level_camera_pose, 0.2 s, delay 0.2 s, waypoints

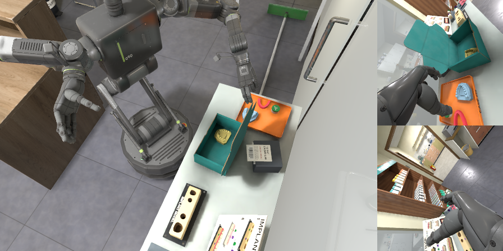R -324 613 377, 65 10 -76, -73 36 -58, 96, tips 15 -12 123, 21 106 124, 4 106 125, -13 107 122, -28 104 102. L 212 983 737, 34 93 -16, 3 16 99, 82, tips 16 2 124, 23 -95 125, 7 -96 125, -10 -40 66, -22 -39 59. Base. Camera 1135, -5 86 51, 100 5 0
R419653344565510424427536442096t500500500i500500500m500500500r500500500l500500500 L553746434534593484503516599082t500500500i500500500m500500500r500500500l500500500 B500500500

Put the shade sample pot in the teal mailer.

R419653344565509424427536442096 L566749438540591488503512599083t500501500l500500499
